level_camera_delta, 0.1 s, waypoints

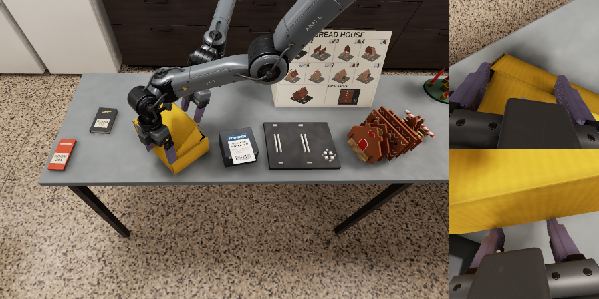R -102 721 625, -26 94 -24, -68 0 74, 62. L -189 731 465, 7 98 -16, -80 16 57, 94. Base. Camera 1678, 3 83 55, 100 -3 0

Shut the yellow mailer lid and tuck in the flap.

R483498485500501501501 L501501503501501500499 B500500500
